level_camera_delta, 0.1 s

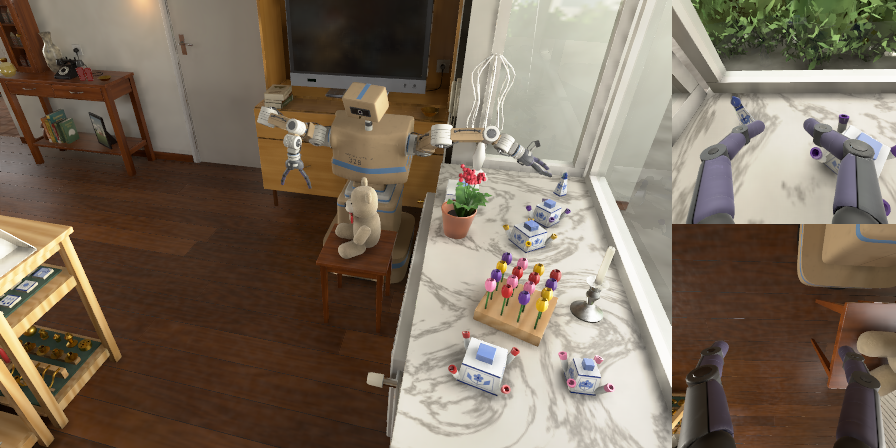R -230 1127 2014, 0 100 0, 96 0 -28, 126, tips 0 -74 146, 0 74 147. L 900 939 1752, 85 51 -16, -19 1 -98, 45, tips 0 31 146, 0 -31 146. Base. Camera 1110, -1 56 83, 100 2 0

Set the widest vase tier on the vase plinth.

R500500500 L526501523500481498501t500500500i500500500
